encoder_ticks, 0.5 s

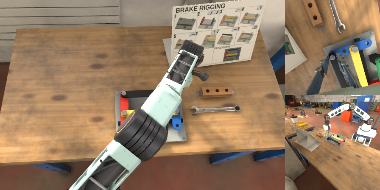R joints 62 56 23 60 -20 67 -116, 442 -497 931, 0 0 -100, -97 25 0, 31. Torso joints 363. Base. Camera 76 -222 1812, 38 -14 -91, -23 -97 5
2749,2681,2307,2734,1820,2814,733,31,363,0,0,2048

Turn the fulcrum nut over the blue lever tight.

2750,2683,2309,2732,1818,2816,718,0,363,0,0,2048
